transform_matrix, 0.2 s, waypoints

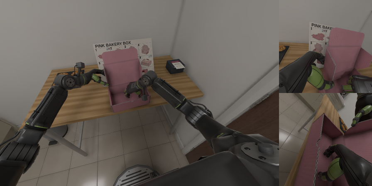R 552 -119 882, 24 -16 -96, 39 92 -6, 59, tips 15 10 125, 24 84 125, 7 84 125, -10 41 66, -22 39 59. L 625 28 1006, 0 -77 -63, -100 4 -5, 65, tips 15 -4 124, 23 -84 126, 6 -84 125, -10 -40 66, -22 -39 59. Base. Head -17 48. Camera 97 -22 1421, 64 -19 -74, -29 -96 0
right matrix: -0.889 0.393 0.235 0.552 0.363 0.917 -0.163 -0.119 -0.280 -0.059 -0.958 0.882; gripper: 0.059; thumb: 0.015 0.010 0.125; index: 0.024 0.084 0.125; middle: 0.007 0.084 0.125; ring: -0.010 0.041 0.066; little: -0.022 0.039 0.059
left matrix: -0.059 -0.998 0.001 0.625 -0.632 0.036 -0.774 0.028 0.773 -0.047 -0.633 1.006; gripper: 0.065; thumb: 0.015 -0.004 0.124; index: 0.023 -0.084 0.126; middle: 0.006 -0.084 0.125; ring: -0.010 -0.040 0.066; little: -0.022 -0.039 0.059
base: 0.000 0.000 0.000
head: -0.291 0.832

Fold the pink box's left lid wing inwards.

right matrix: -0.891 0.395 0.224 0.551 0.360 0.915 -0.184 -0.122 -0.277 -0.083 -0.957 0.876; gripper: 0.057; thumb: 0.014 0.009 0.125; index: 0.023 0.080 0.126; middle: 0.007 0.085 0.125; little: -0.021 0.039 0.059
left matrix: -0.059 -0.998 0.002 0.631 -0.632 0.036 -0.774 0.048 0.773 -0.047 -0.633 1.013; gripper: 0.050; thumb: 0.015 -0.009 0.125; little: -0.021 -0.039 0.058
